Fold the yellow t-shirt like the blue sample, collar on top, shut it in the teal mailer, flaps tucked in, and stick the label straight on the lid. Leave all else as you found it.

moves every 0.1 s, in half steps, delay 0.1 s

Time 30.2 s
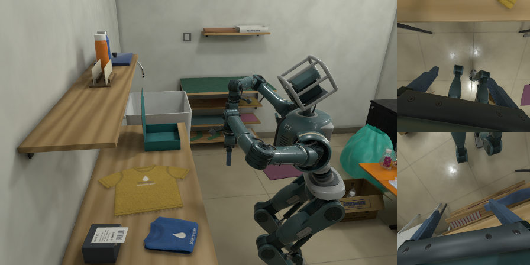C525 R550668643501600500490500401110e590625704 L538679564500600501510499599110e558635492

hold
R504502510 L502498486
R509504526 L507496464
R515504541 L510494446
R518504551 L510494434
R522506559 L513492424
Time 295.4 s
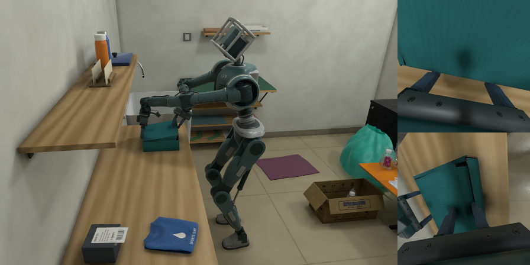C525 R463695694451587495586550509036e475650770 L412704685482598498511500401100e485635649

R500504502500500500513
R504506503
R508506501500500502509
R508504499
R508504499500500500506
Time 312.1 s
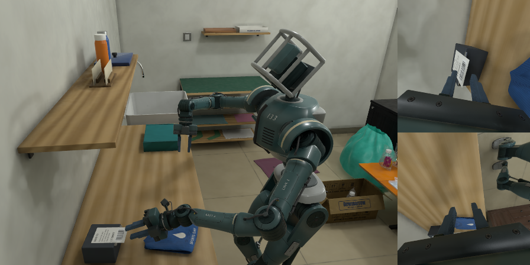C525 R484673568494594465599509508035e526637648 L438694457406535498535594501030e556656426

L484504500
L484504502
L484502500
L488502500
L490502501
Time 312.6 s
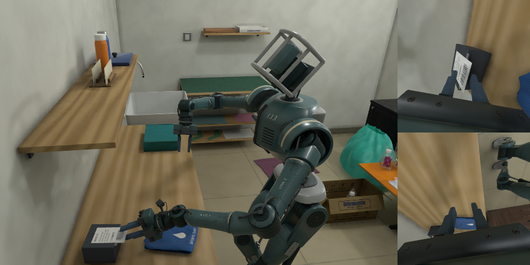C525 R484673568494594465599509508035e526637648 L434695457406535498535594501030e552657429

hold
hold
hold
L500500500500498500490
hold
hold
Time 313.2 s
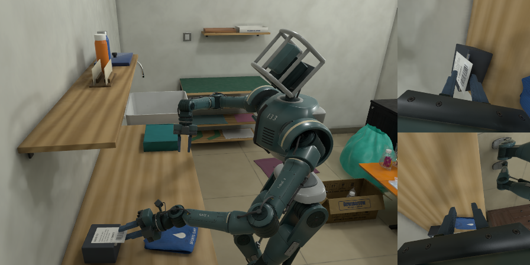C525 R484673568494594465599509508035e526637648 L433695456406535497535594501025e551657430

hold
L500500500500500500480
hold
hold
hold
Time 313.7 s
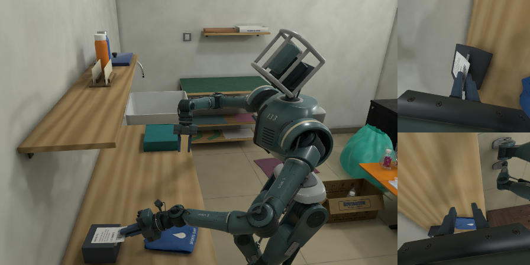C525 R484673568494594465599509508035e526637648 L433695457406535497535594501003e551657430

hold
hold
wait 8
L502506500
L500502500
L500498500499502496500
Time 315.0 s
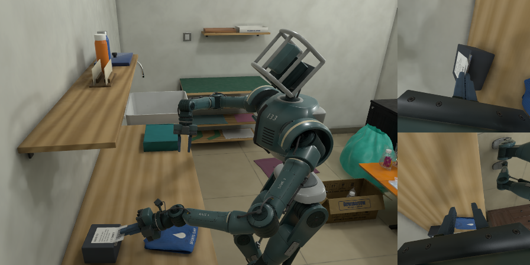C525 R484673568494594465599509508035e526637648 L432694457406534497534594501000e551657430

L500494500499500494500
L498490500
L498488500501502496500
L496486499501502496500
L496488499499500494500
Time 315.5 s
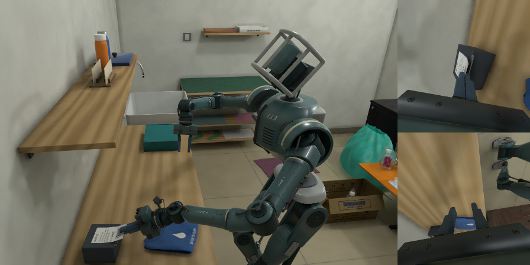C525 R484673568494594465599509508035e526637648 L432692457407537498537593501000e550653428

L496486499499500494500
L496486499499500494500
L496486499501500494500
L496486501501500494500
L494486501501500494500
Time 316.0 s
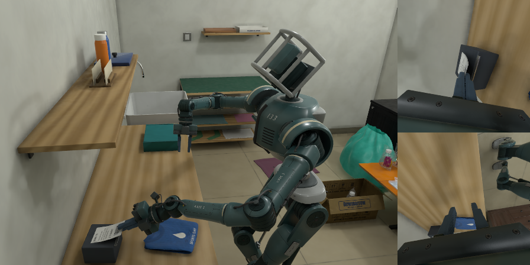C525 R484673568494594465599509508035e526637648 L431688456409542498542591501000e548648427

L496490501
L498494500500500498500
hold
hold
hold
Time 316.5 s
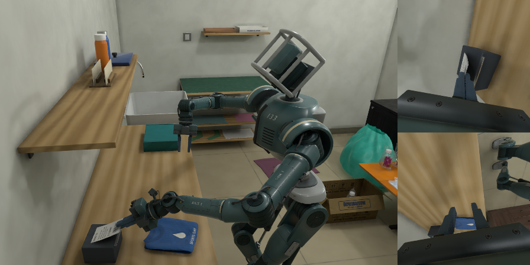C525 R484673568494594465599509508035e526637648 L430686457411545498545589502000e546645427

L498496500
L496490499
L496486499498500498500
L496484501
L494482501
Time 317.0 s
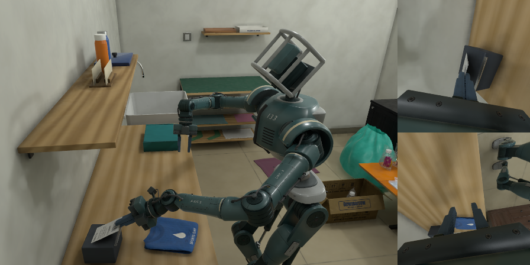C525 R484673568494594465599509508035e526637648 L430684456411546497546589501000e546643427

L494480501
L496480499500500498500
L498480500
L500478500
L502476500500498502500
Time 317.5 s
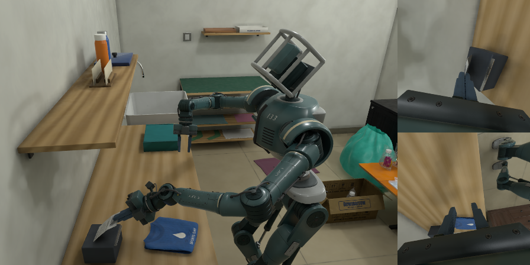C525 R484673568494594465599509508035e526637648 L428679457412547498547588501000e544640427

L506472501501498506500
L508472501501498506500e510494489
L510472501499498506500e508488489
L509470505499498508500
L510472503501498508500
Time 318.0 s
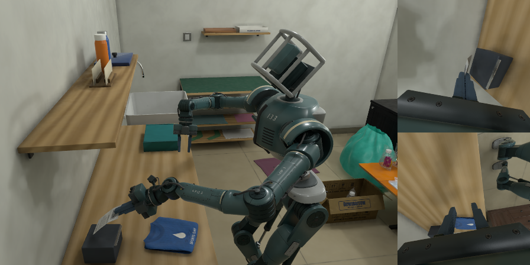C525 R484673568494594465599509508035e526637648 L431671457410542496542591502000e546638425

L510472501501498506500
L510476503499498504500
L508482503499498504500
L504490501
hold
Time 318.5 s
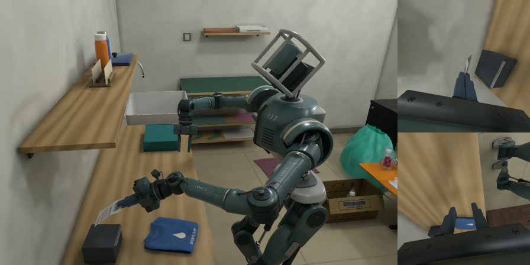C525 R484673568494594465599509508035e526637648 L433665458408538495538593503000e548637423

hold
hold
B500499500
B500497500
B500495500
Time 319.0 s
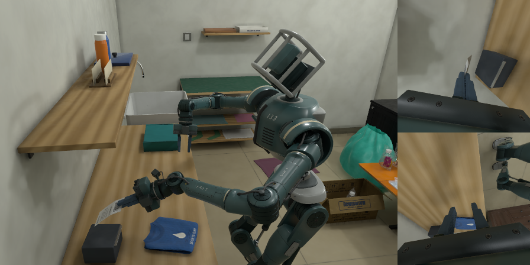C525 R484673568494594465599509508035e526637648 L433664458408538494538593503000e548637423

B500493500
B500490500
B500488500
B500486500
B500485500
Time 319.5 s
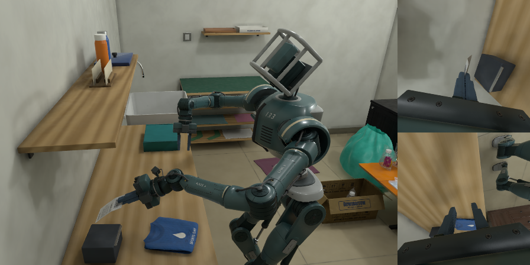C525 R483673573494594465599509508035e526637653 L432664463408538494538593503000e548637427

B500483500
B499481500
B499479500
B500477500
B500475500
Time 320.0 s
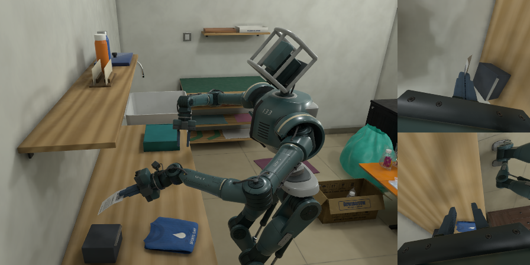C525 R482673583494594465599509508035e525637662 L431664473408538494538593503000e546637437

B500473500
B500472500
B500471500
B499470500
B499468500
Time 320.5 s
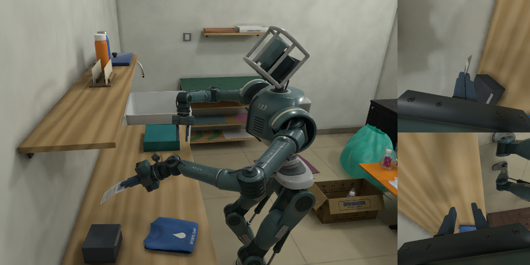C525 R480673598494594465599509508035e522637677 L429664489408538494538593503000e544637451

B500466500
B500465500
B500464500
B499464500
B499463500
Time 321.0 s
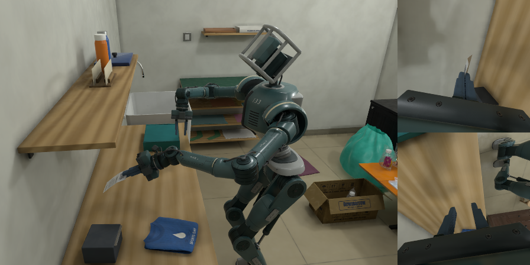C525 R477673617494594465599509508035e520637696 L426664507408538494538593503000e542637470

B500462500
B500461500
B500461500
B499461500
B499460500
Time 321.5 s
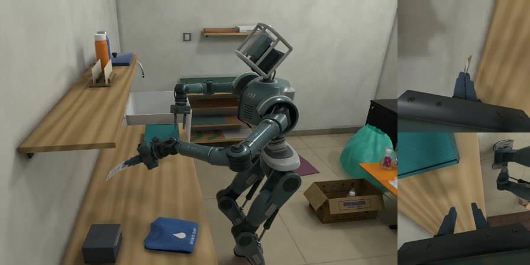C525 R474673638494594465599509508035e517637716 L423664528408538494538593503000e539637491

B500460500
B500460500
B500460500
B499460500
B499460500
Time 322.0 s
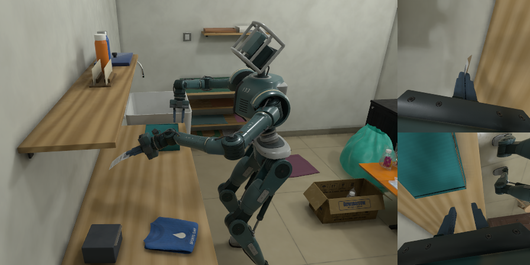C525 R471673660494594465599509508035e514637738 L420664550408538494538593503000e536637513

B500461500
B500461500
B500462500
B499462500
B499463500
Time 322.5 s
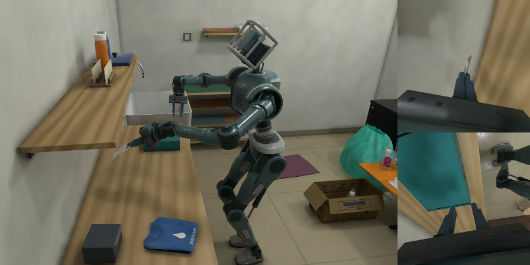C525 R469673681494594465599509508035e511637760 L417664572408538494538593503000e533637534

B500464500
B500466500
B500467500
B500468500
B500469500
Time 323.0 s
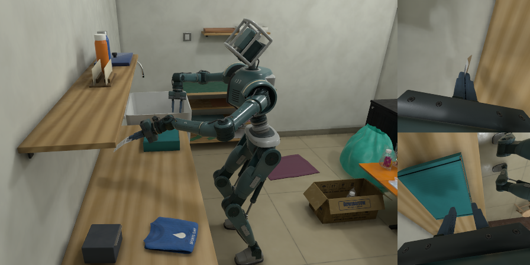C525 R466673700494594465599509508035e508637779 L415664591408538494538593503000e530637553

B499470500
B499472500
B500473500
B500475500
B500477500
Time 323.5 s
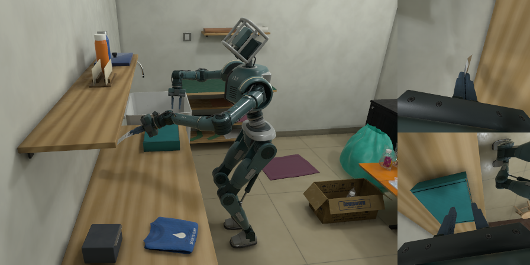C525 R464673716494594465599509508035e506637795 L413664606408538494538593503000e528637569

B500479500
B500480500
B500482500
B500484500
B500486500
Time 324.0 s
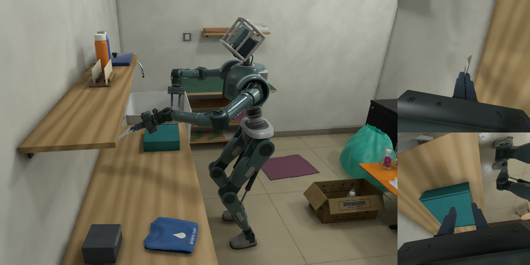C525 R462673727494594465599509508035e505637806 L411664617408538494538593503000e526637581

B499489500
B499491500
B500492500
B500494500
B500497500
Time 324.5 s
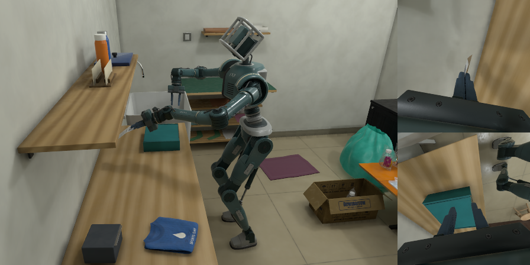C525 R462673732494594465599509508035e504637812 L410664623408538494538593503000e526637587

hold
hold
hold
hold
R495500495500500500493 L508502515
R491502491 L517504533500500502500
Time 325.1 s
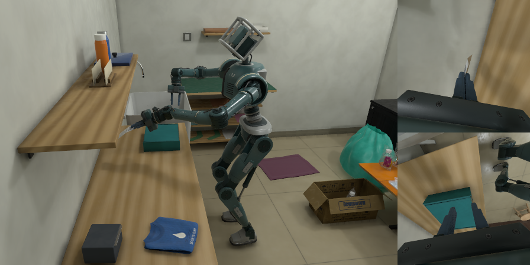C525 R462673733494594465599509508035e504637813 L410664623408538494538593503000e526637588

R488504488500500498500 L524504546
R486504488 L527504550500498502500
R484504486 L530506557500498502500
R484504486500498498500 L531508561500500502500
R482504483 L533506561499500504500
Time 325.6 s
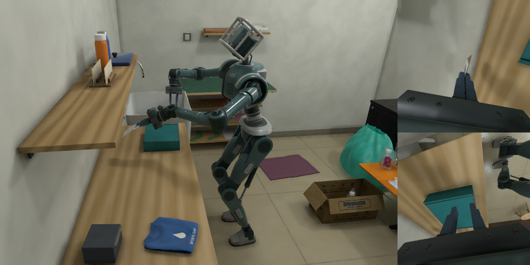C525 R458674730495594465599508507028e501638809 L417666635407536493536593503000e525641589

R481504481 L533506561
R479504481500500498500 L533506563500498502500
R479504481 L533508561499498504500e484516524
R479504481500500498500 L532510555
R479506481 L531510549500500502500
